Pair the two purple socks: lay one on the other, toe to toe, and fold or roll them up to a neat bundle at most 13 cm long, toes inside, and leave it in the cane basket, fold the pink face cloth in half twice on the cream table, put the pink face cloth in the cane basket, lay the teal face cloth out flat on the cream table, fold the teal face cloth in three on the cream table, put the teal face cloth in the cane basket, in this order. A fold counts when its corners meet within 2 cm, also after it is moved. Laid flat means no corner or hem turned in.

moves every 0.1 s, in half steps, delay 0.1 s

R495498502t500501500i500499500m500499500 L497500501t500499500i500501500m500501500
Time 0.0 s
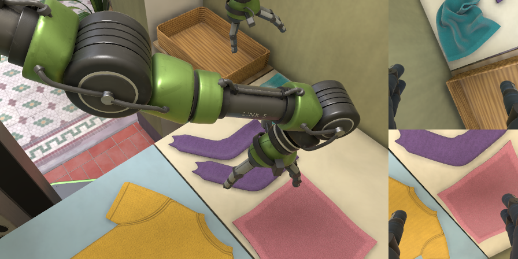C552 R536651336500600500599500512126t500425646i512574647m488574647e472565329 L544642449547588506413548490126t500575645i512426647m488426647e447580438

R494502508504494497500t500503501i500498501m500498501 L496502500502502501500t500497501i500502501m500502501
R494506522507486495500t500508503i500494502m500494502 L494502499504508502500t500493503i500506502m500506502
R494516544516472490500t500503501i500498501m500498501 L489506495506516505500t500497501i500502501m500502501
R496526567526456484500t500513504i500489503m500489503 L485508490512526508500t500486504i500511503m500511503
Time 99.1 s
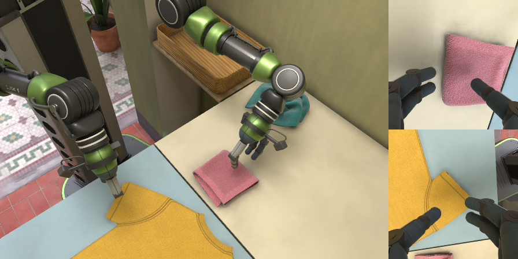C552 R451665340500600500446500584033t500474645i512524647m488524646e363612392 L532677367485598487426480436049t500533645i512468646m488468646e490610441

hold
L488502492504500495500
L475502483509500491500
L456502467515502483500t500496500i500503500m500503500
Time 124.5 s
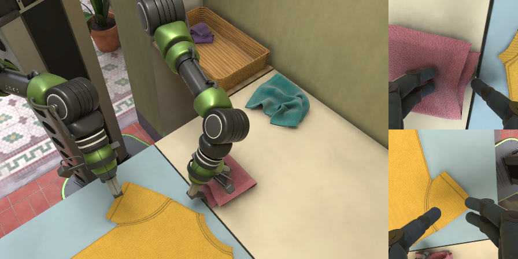C552 R451665340500600500446500584033t500474645i512524647m488524646e363612392 L510686350516598512424520438048t500533645i512468647m488468647e478610430

L502504501510500489500t500495499i500504499m500504499
L503504504506500492500t500490498i500508499m500508499
L505502504505500494500t500487497i500511498m500511498
L504502506506500492500t500488497i500510498m500510498
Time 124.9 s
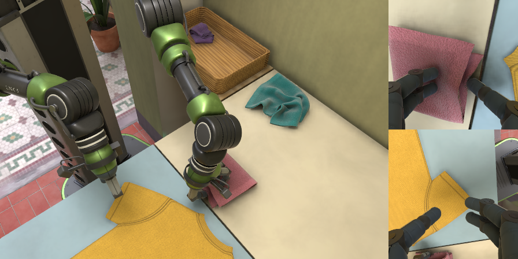C552 R451665340500600500446500584033t500474645i512524647m488524646e363612392 L511686350522596518426529440036t500526644i512473646m488473646e477608427

L505500504506500492500t500490498i500509498m500509498
L502502505t500493499i500507499m500507499
L505500504t500494499i500506499m500506499
Lt500497500i500504500m500505500
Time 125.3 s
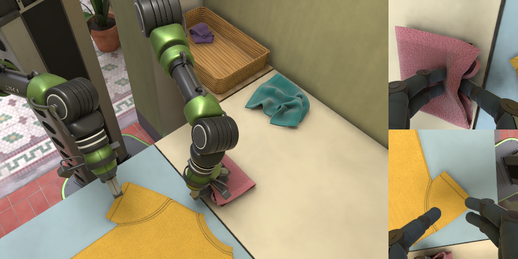C552 R451665340500600500446500584033t500474645i512524647m488524646e363612392 L512686351526594521427534441015t500515642i512483644m488482644e476608426

L503500504t500500501i500502501m500502501
Lt500502502i500500501m500500501
Lt500503502i500499501
Li500499501m500499501
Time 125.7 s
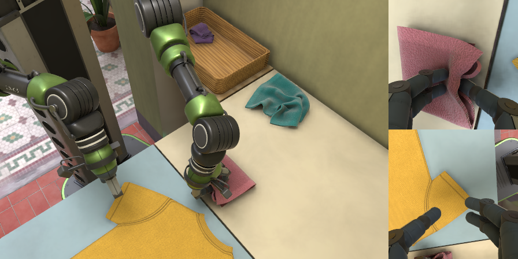C552 R451665340500600500446500584033t500474645i512524647m488524646e363612392 L512686351526594521427534441014t500515643i512484645m488484645e477608426

Lt500502501
Li500499501
hold
Lt500501501
L499502502499500502500
L501498503491500509500m500499500
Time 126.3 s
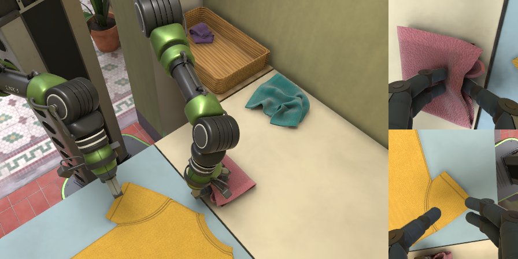C552 R451665340500600500446500584033t500474645i512524647m488524646e363612392 L512686351526594521427534441017t500518645i512483646m488483646e477608426

L500496504483500521500
L502492505478500527500
L505490504477500529500
L505492504479500525500
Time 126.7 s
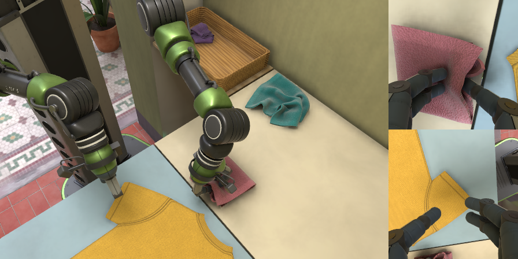C552 R451665340500600500446500584033t500474645i512524647m488524646e363612392 L512685351515598512424519438018t500518645i512483646m488482646e478610430

L503492504483500521500
L501494503489500514500
L500498500
hold
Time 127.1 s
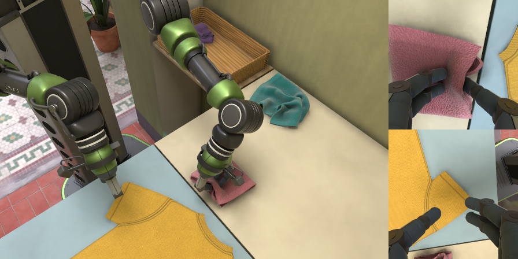C552 R451665340500600500446500584033t500474645i512524647m488524646e363612392 L512683351503600502422504437019t500518645i512483646m488482646e480610433

hold
hold
L503502504t500497499i500502500m500503500
L504504506t500493497i500505498m500506498
L505506507t500489495i500509497m500510497
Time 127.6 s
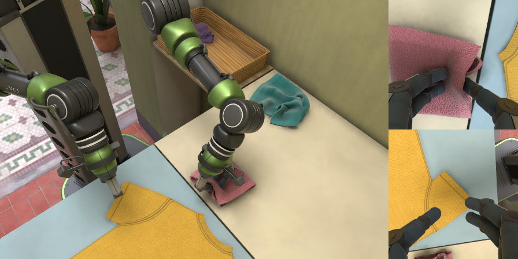C552 R451665340500600500446500584033t500474645i512524647m488524646e363612392 L512684351502600502422503437017t500517645i512484646m488483646e480610433

L505506507t500490496i500509497m500509497
hold
L505502504t500495499m500504499
Li500504499m500504499
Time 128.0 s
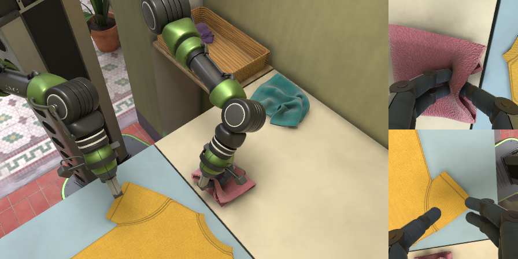C552 R451665340500600500446500584033t500474645i512524647m488524646e363612392 L513684352502600502422503437002t500509642i512490644m488490644e480610433

L503502504
Lt500495499i500505499m500505499
hold
Lt500494498i500506498
Lm500505498
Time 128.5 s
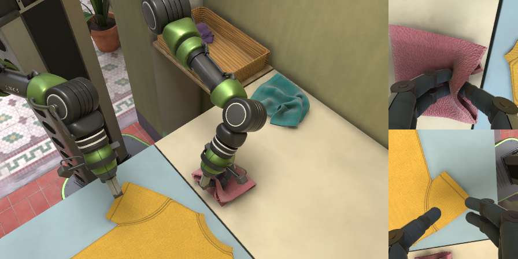C552 R451665340500600500446500584033t500474645i512524647m488524646e363612392 L514684353502600502422503437001t500509643i512490645m488491645e481610433

Lt500493497i500506498m500506498
L501500503
L501494503
L504488506501500498500i500506498
L507478508505500494500
L510472512508500488500
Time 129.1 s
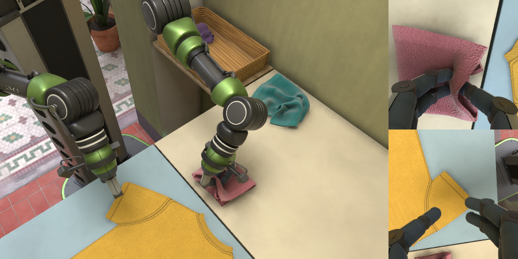C552 R451665340500600500446500584033t500474645i512524647m488524646e363612392 L514683353503600503422504437000t500509643i512491645m488491645e481611434

L511472510509500486500
L507480508508500488500
L505488504506500492500
hold
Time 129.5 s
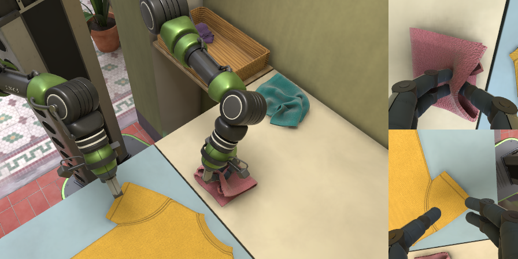C552 R451665340500600500446500584033t500474645i512524647m488524646e363612392 L516678355510599508423513437000t500508643i512491645m488491645e479611434

hold
hold
R513504511497500496500
R531508519492498494500t500504499i500497499m500497499
R558516537486496489500t500503500i500497500m500497500
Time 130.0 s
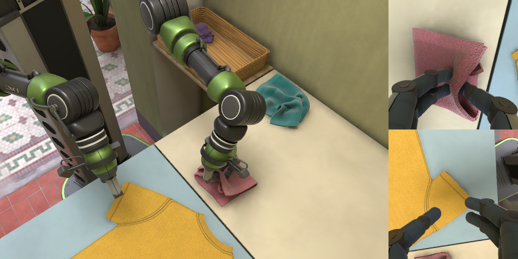C552 R452665340500600499446501584033t500474645i512524647m488524646e363612391 L517678355511599509423514438000t500508643i512491645m488491645e479611434

R583522549479492483500t500509500i500491500m500491500
R602526561473490478500t500501500i500499500m500499500
R610528567471490477500t500504499i500496499m500497499
R613528569469490476500t500504500i500495500m500496500
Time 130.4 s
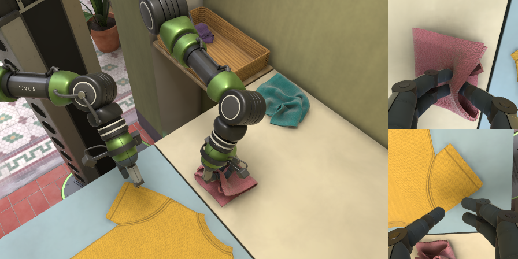C552 R465668348509599488443515581021t500481645i512519646m488519646e364613379 L517678355511599509423514438000t500508643i512491645m488491645e479611434

R613528569471492477500t500504501i500496501m500496501
R608530561474492481500t500503501i500497501m500497501
R602534552479494483500t500504500i500495500m500496500
R589538537484496488500t500505500i500494500m500495500
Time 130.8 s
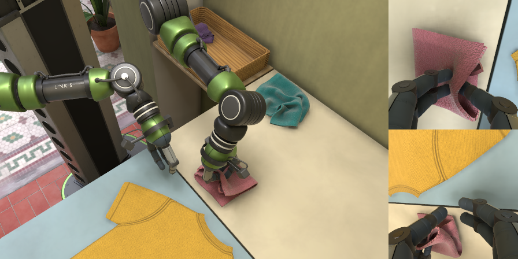C552 R485673359523593471443537573015t500484646i512516647m488516647e378618371 L517678355511599509423514438000t500508643i512491645m488491645e479611434

R580540523489498490500t500505500m500495500
R565540509494500495500t500505500i500495500m500495500 L499500502
R550536498497500496500t500505500i500494500m500495500
R533534492t500505500i500494500m500495500
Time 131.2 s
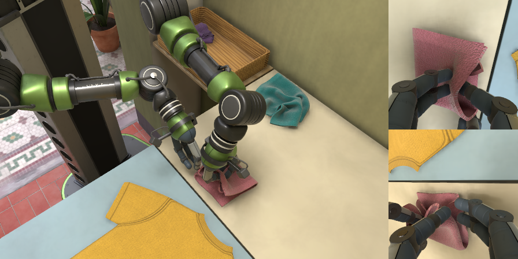C552 R500680363529589464444546569004t500489646i512510647m488511647e393620373 L517678355511599509423514438000t500508643i512491645m488491645e479611434

R520530492t500505500i500494500m500495500
R507524495t500505500i500494500m500494500
R503518499t500505500m500494500
Ri500496499m500494499
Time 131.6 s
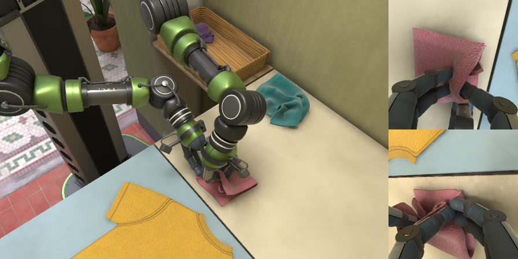C552 R505685362530588463445547569000t500494646i512504647m488506647e398620375 L517678355511599509423514438000t500508643i512491645m488491645e479611434

Rt500505498i500495498m500496499
Rt500509496i500491496m500494497
hold
Rt500509496m500494497
R497502501498500499500
R497506501
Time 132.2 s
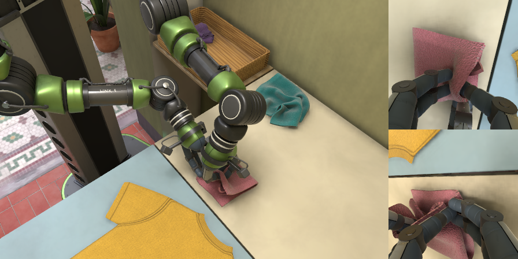C552 R505686362530588464445547569000t500496646i512502647m488503647e399620375 L517678355511599509423514438000t500508643i512491645m488491645e479611434

R497510501
R499510502
R499510502
R499510502
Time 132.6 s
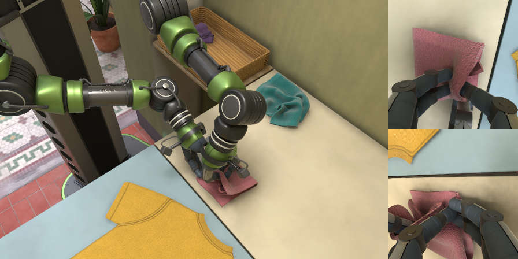C552 R505687362530588463445548568000t500496646i512502647m488503647e399620375 L517678355511599509423514438000t500508643i512491645m488491645e479611434

R499510502
hold
hold
R498506499
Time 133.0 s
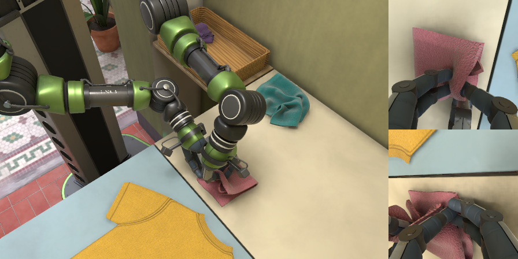C552 R505688362530588463445548568000t500496646i512502647m488502646e399620375 L517678355511599509423514438000t500508643i512491645m488491645e479611434

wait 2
L499498502
L501494503
L503488504
L505482503
L507480504
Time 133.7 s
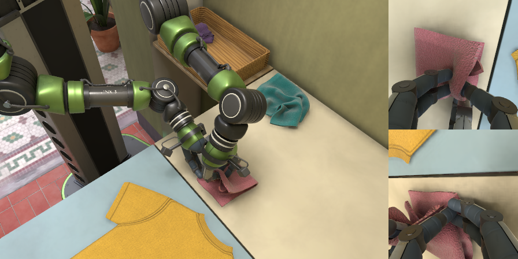C552 R505688362530588463445548568000t500496646i512502647m488502646e399620375 L517677355511599509423514438000t500508643i512491645m488491645e479611434

L507478504
L505482503
L503488504
L501494503
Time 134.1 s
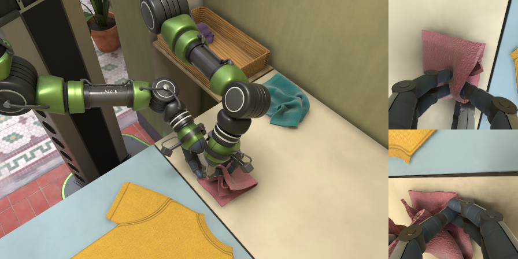C552 R505688362530588463445548568000t500496646i512502647m488502646e399620375 L518673356511599509423514438000t500508643i512491645m488491645e479611434

hold
hold
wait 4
L503498504
L508496506
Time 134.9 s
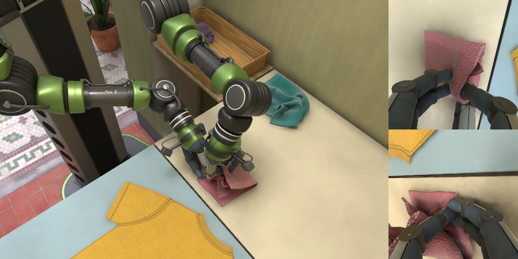C552 R505688362530588463445548568000t500496646i512502647m488502646e399620375 L518672356511599509423514438000t500508643i512491645m488491645e480611435

L514492511
L517488515
L521486517
L524488519
